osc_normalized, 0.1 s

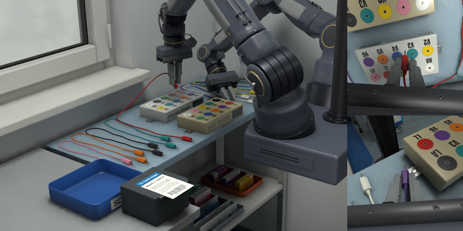R 419 -144 16, -73 40 -55, 49 87 0, 13. L 530 26 123, 2 0 -100, 29 96 0, 13. Base. Camera -622 1415 707, 60 -71 -36, -77 -63 -3

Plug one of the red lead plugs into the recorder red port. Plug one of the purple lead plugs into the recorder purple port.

[0.000, 0.000, 0.000, 0.000, 0.000, 0.000, 1.00, 0.058, -0.057, -0.001, -0.032, -0.087, -0.075, 1.00, 0.000, 0.000, 0.000]
